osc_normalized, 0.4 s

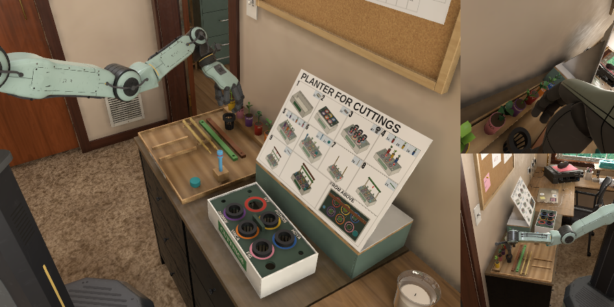R 613 -488 872, -3 -3 -100, -58 -82 4, 56, tips 19 18 149, 31 94 150, 8 94 150, -14 49 80. Base. Camera -651 -656 1604, 79 10 -60, 11 -99 -2

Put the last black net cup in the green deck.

[0.033, -0.001, -0.037, -0.001, -0.003, -0.025, 0.02, 0.000, 0.000, 0.000, 0.000, 0.000, 0.000, 0.000, 0.000, 0.000, 0.000, 0.000, 0.000, 0.000, 0.000, 0.000]
